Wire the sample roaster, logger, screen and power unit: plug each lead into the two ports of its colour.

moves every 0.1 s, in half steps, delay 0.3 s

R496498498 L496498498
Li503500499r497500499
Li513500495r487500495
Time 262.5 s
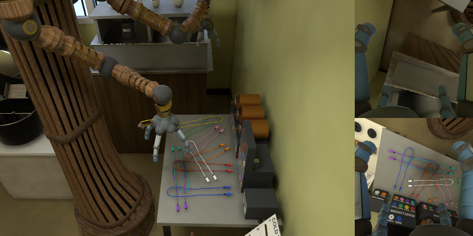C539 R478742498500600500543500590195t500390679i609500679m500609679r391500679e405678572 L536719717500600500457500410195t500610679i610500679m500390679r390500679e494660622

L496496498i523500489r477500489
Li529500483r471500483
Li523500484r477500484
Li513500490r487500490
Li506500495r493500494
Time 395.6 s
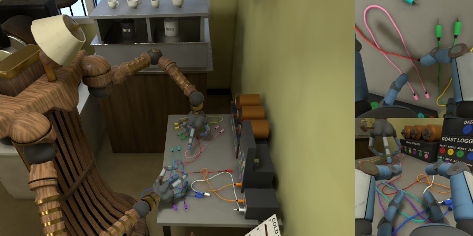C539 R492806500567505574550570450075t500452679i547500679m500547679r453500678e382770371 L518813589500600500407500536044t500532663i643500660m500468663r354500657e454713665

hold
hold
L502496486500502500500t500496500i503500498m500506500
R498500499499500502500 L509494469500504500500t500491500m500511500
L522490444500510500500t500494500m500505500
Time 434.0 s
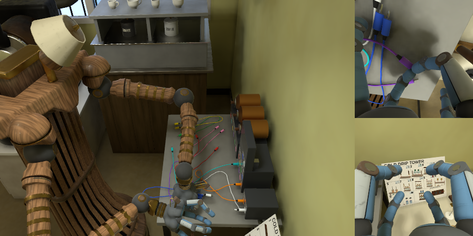C539 R520769406594518473468570436076t500452679i548500678m500548679r452500679e376744357 L499824465500600500582500442000t500508661i621500674m500492661r381500676e499724565

L518460558494442504500t500487488i499500501m500521480r501500500e502486566
L517476562495436502500t500484486m500524476
L518484558495434502500t500482484m500527472
R497500507 L518488554493434501500t500480481m500530467
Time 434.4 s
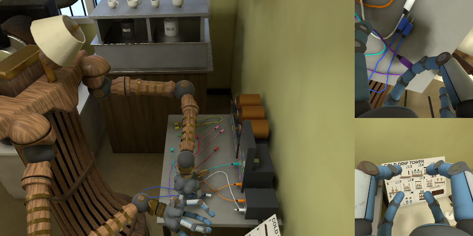C539 R520769406594518473468570436076t500452679i548500678m500548679r452500679e376744357 L501813473500600498594499465000t500508661i615500677m500492661r384500677e500717574

R494506519498494499500 L516488553494434499500t500479478m500533463e492500560
R487514540498486499500 L514488549494434498500
R478524560501480498500 L512488547494434498500
R475534578502474496500 L512490547494434498500
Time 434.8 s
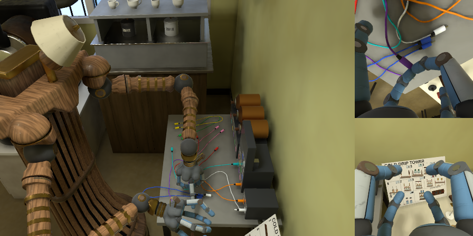C539 R520769407595518473468570436076t500452679i548500678m500548679r452500679e376744357 L506810485501600492599500514000t500507661i615500677m500492661r384500677e499718590

R473538587502470496500e479532508 L514490548496434498500e491502542
R473538588502468496500e479532508 L513490545497434497500e491500535
R472538590502468496500e483530508 L514490543496434494500e490504533
R472538590502466496500e489528510 L512490542496434494500e488506528
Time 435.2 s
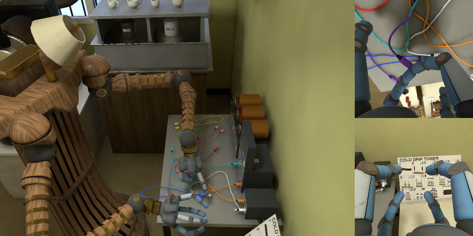C539 R516775422598516489481570432076t500452679i548500678m500548679r452500679e373747357 L509807495508599490579500561000t500507661i615500677m500492662r384500677e496718603

R473538588500466496500e490530513 L513488545498434495500e492506525
R473538588500468496500e491534516 L513488545498434495500e492506518
R475538589501468498500e495538517 L513490545500434496500e494506515
R474538591501466498500e498540521 L515490546501434494500e495506511
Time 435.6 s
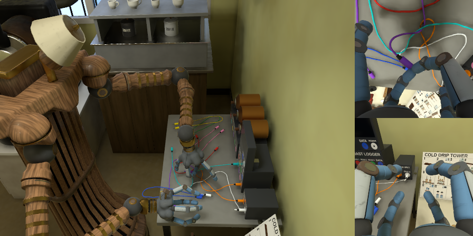C539 R510783442598513513499571430076t500452679i548500678m500548679r452500679e369754359 L513805504516599493540500592000t500507661i615500677m500492662r384500677e494719611

R472540590502466496500e498544525 L517490547501434494500e496506509
R473538588502468496500e498548530 L516488548502434494500e497504507
R475538589502468496500 L516486553502434494500e497506503
R475540589502468496500 L519486556503434493500e495504511
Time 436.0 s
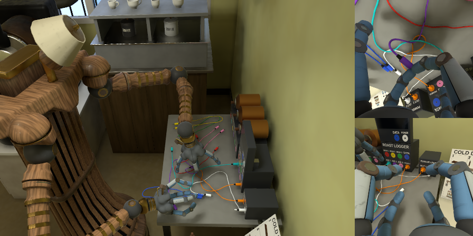C539 R504792462593511536518571432076t500452679i548500678m500548679r452500679e367763363 L516803515521598502490500600000t500507661i615500677m500492662r384500677e492720616

R475538589502468496500 L520486561505438493500e495502511
R476536586501468498500 L518488554504450495500e495502511
R478534582499470497500 L513490540503466499500e496500509
R480530567499474497500 L509494525503482499500
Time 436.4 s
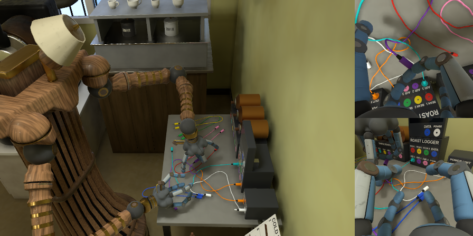C539 R498801482582508556535571439076t500452679i548500678m500548679r452500679e365775371 L521801527522597514443501582000t500507661i615500677m500492662r384500677e490721619

R486520546501482498500 L502496510503492499500
R492508523 L497496501t500480480m500531464r501500500
R495502507500496500500 Lt500483484i496500501m500528471r505500502
L498498499t500486487i493500503m500524476r508500503
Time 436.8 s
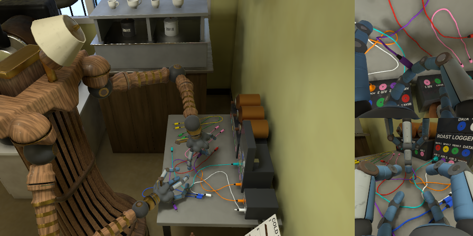C539 R493808499569506572548570447076t500452679i548500678m500548679r452500679e364788382 L523799535519596520426500567000t500507661i615500677m500492662r384500677e489721622

Lt500489491i493500503m500519482
Lt500491492i498500501m500517484r502500501
Li503500499r497500499
Li505500498r495500498
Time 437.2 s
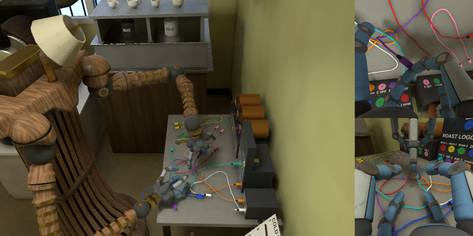C539 R493809501567506574550570449076t500452679i548500678m500548679r452500679e364791385 L523799535519596521426500567000t500507661i610500679m500492662r390500679e489720622

L496498498
Li503500498r496500498
hold
hold
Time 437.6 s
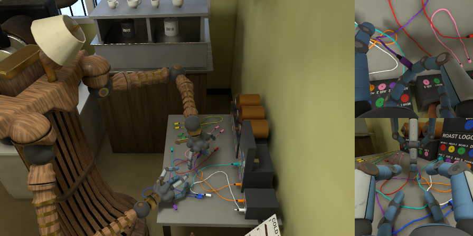C539 R493809501567506574550570449076t500452679i548500678m500548679r452500679e364791385 L523799535519596521426500567000t500508662i612500679m500492662r388500679e489720621

R502498505t500506500i496500501m500494500r506500500
R510498513503500499500
R522498525506500496500t500506500i496500500r506500500
R531496533507498494500t500506500i494500500m500494500r506500500
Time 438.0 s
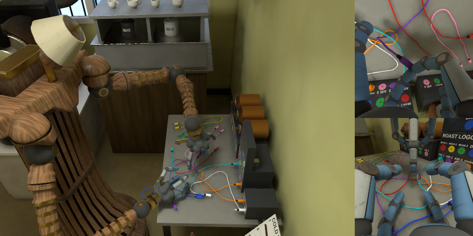C539 R493809501567506574550570449076t500452679i548500678m500548679r452500679e364791385 L523799534519596521426500567000t500508662i614500677m500492662r385500677e489720621

R537492540507496494500t500506500i494500500m500494500r506500500
R538490543508498492500t500506500i495500500m500494500r506500500
R538490543508498492500t500506500i494500500m500494500r506500500
R538490543508498492500t500506500i494500500m500494500r506500500
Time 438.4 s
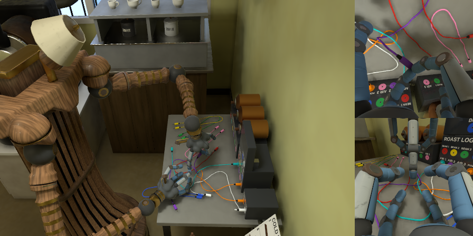C539 R499808507566501575552571453060t500461679i543500679m500541679r460500679e366797393 L523799535519596521426500567000t500508662i614500677m500492662r385500677e489720621

R536486542506500496500t500506500i494500500m500494500r506500500
R536484542503500497500t500506500i494500500m500494500r506500500
R534482538t500506500i494500500m500494500r506500500
R528484536t500506500i494500500m500494500r506500500
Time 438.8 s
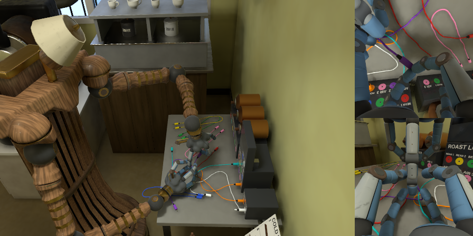C539 R508806517564493576557571458045t500468679i536500679m500534679r467500679e371806409 L523799535519596521426500567000t500508662i614500677m500492662r385500677e489720621

R523484527t500506500i494500500m500494500r506500500
R517486521t500506499i494500499m500494499r506500499 L496498498
R512488514t500506499i494500499m500494499r507500499
R508492508t500505500i494500500m500494500r506500500
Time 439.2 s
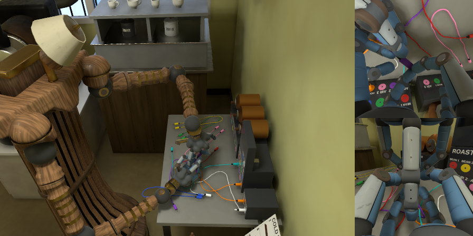C539 R515803525564492576558570459031t500476679i529500679m500527679r474500680e381807415 L523799535519596521426500567000t500508662i614500677m500492662r385500677e489720621

R504494506t500504500i495500500m500495500r505500500
Rt500499500i495500500m500495500r505500500
R500496500i494500500m500494500r506500500
Ri495500500m500495500r506500500
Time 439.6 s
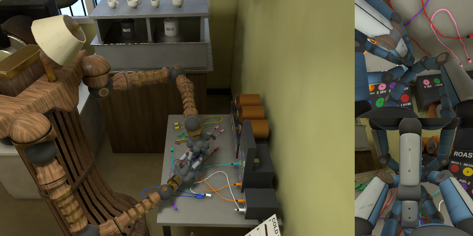C539 R518801528564492576558571459018t500482679i522500679m500520679r481500679e386805416 L523799535519596521426500567000t500508662i614500677m500492662r385500677e489720621

Ri494500500m500494500r506500500
Ri499500499m500494499r502500499
Rm500494500
Rt500503499i494500497m500495497r507500496
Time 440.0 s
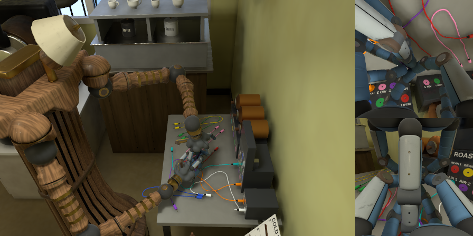C539 R518801529564492576558570459014t500480679i517500680m500514679r486500680e387805416 L523799535519596521426500567000t500508662i614500677m500492662r385500677e489721621

Rt500508496i485500493m500488492r516500492
Rt500513493i478500488m499481486r523500487
Rt500513493m499480487 Lt500493495i501500500m500513488
Ri479500488r522500487 Lt500498498m500505496
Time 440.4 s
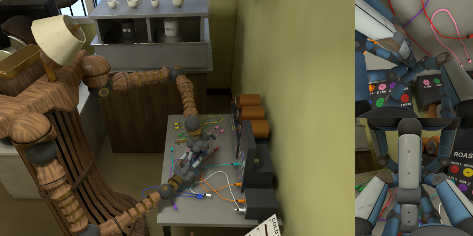C539 R519801529564492576558570459010t500481679i516500679m501511680r487500680e387805416 L523799535519596521426500567000t500508662i614500677m500492662r385500677e489720621

Ri479500487r522499486 Lt500501500i499500500m500499500
Rt500513493i478500487m500480487r523499486 Lt500502500i499500500
L496498498t500502500m500498500
Rt500513492i477499486r523499485 Lt500504500i504500498m500496500r496500498
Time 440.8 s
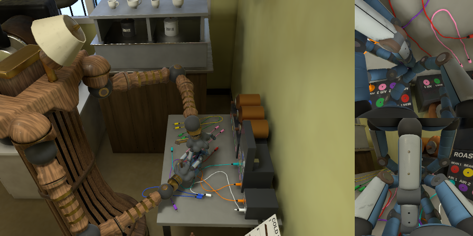C539 R519801529564492576558570459008t500482678i515500679m500510679r488501679e387805416 L523799535519596521426500567000t500508662i615500677m500492662r385500677e489721621

Rm499479486 Lt500509501i518500491m500490501r485500492
Rr524499485 Lt500510501i519500490m500489501r483500491
Lt500508501i522500487r479500487
Li516500489m500495501r483500488
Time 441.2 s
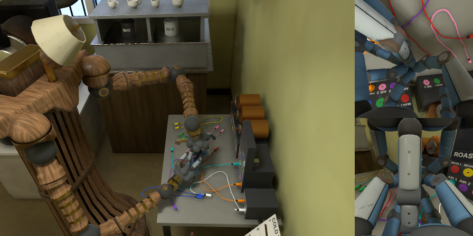C539 R518801529564492576558570459008t500482678i515500679m501510678r489501679e387805416 L523799535519596521426500567002t500512662i616500676m500489661r383500676e489721621

Li511500492
Lr493500494
Li510500492r496500497
Li511500491
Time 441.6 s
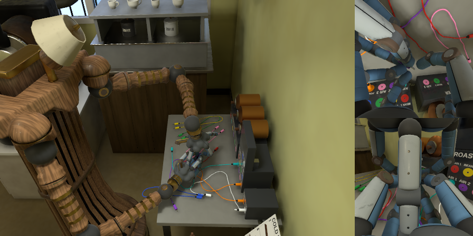C539 R518801529564492576557570458008t500482678i515500679m501510678r489501679e387805416 L523799535519596521426500567022t500521663i635500667m500480663r360500662e489720621

L496498498i512500490r499500499
L506494507i514500488
L517488521i515500487
Ri476500485m499480487 L535474539i516500485
R500500500502502501500 L549458554i512500488e483474539
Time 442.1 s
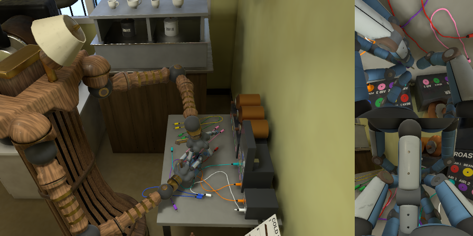C539 R518801529564493576557570458008t500482678i515500679m501510678r489501679e387805415 L524799535519596522426500567022t500521663i636500665m500479663r354500658e489720621

R506500496501508503500 L547434553i499500501e486460533
R516502494498514506500e504498502 L535414541i493500507e489450526
R524504489496520509500e562448446 L518414523500500500500i492500508e494454515
R535504485494528513500e596416424 L506424511499498502500e497462507
